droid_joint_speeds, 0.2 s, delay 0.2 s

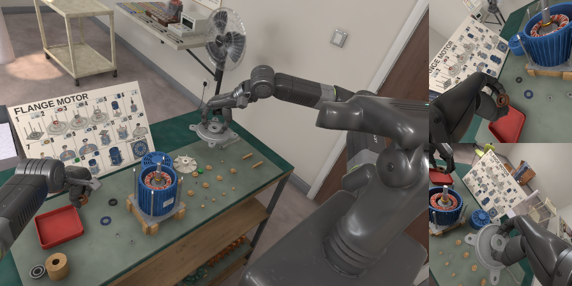R joints 111 57 -99 106 87 -61 27, 500 -218 1131, 0 0 -100, 91 42 0, 37, tips 16 21 124, 23 72 125, 6 73 126, -10 43 56, -22 42 51. L joints 100 48 -110 88 101 -40 -7, 554 199 995, -1 0 -100, -73 69 0, 28, tips 15 -24 124, 24 -66 125, 6 -68 125, -11 -43 56, -22 -42 51. Torso joints 348. Base. Camera -4 337 1664, 52 -59 -62, -64 -75 17

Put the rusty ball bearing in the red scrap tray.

[0.00, 0.00, 0.00, 0.00, 0.00, 0.00, 0.00, 0.77, 0.000, 0.000, 0.000, 0.000, 0.000, 0.000, 0.000, 0.000, 0.000, 0.000, 0.000, 0.000, 0.000, 0.000, 0.000, -0.38, -0.03, 0.27, -0.52, 0.42, -0.17, -0.89, 0.86, 0.000, 0.000, 0.000, 0.000, 0.000, 0.000, 0.000, 0.000, 0.000, 0.000, 0.000, 0.000, 0.000, 0.000, 0.000, 0.000, 0.000, 0.000, 0.00]
